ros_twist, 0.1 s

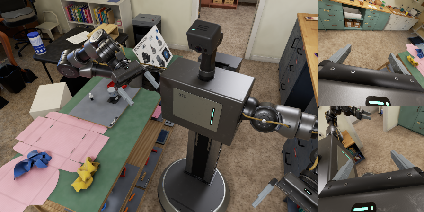R 291 -141 478, 20 85 -49, 97 -25 -3, 110. L 448 365 376, 84 -34 -43, -33 -94 11, 110. Base. Camera 742 229 968, -60 -41 -69, -53 85 -4

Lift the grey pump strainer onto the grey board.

right_twist: {linear: {x: -0.002, y: -0.004, z: -0.001}, angular: {x: 0.00, y: 0.00, z: 0.00}}
right_gripper: {position: 0.110}
left_twist: {linear: {x: 0.000, y: 0.000, z: 0.000}, angular: {x: 0.00, y: 0.00, z: 0.00}}
left_gripper: {position: 0.110}
cmd_vel: {linear: {x: 0.006, y: 0.000}, angular: {z: -0.45}}
